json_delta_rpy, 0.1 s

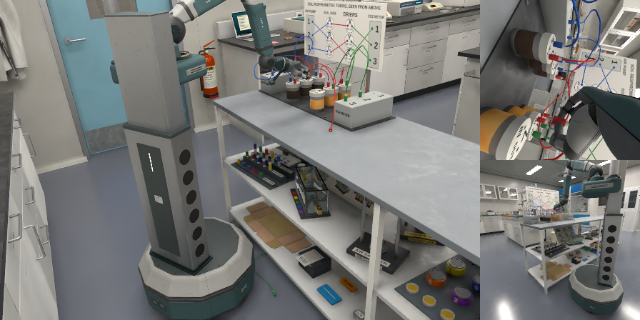R 573 -340 958, 29 -82 -50, 96 27 12, 1, tips 17 35 106, 19 57 107, 7 45 62. Base. Camera -1047 -1131 1437, 71 55 -44, 58 -81 -8

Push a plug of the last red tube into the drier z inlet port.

{"arm": {"position": {"x": -0.8, "y": -9.1, "z": -3.8}, "rotation": {"roll": -1.9, "pitch": 0.6, "yaw": 0.0}, "grip": 0.00}}
